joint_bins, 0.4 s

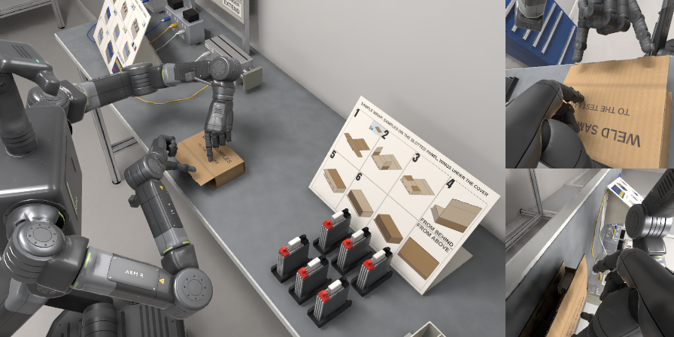R joints 60 14 -74 128 29 -62 -29, 344 150 75, 76 35 -56, -41 91 0, 72, tips 16 -12 123, 16 105 124, 6 44 74, -10 40 66, -22 39 59. L joints 69 42 -51 87 105 -101 -71, 452 198 59, 2 2 -100, 44 90 3, 73, tips 16 11 123, 13 -110 122, 6 -43 74, -10 -40 66, -21 -40 59. Torso joints 272. Base. Camera 324 -851 1055, 15 67 -72, 97 -23 0

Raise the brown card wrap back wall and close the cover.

128 128 128 128 128 128 128 191 128 128 128 128 128 128 128 128 128 128 128 128 128 128 128 118 128 136 114 143 130 115 184 128 128 128 129 130 129 128 128 128 128 128 128 128 128 128 128 128 128 128
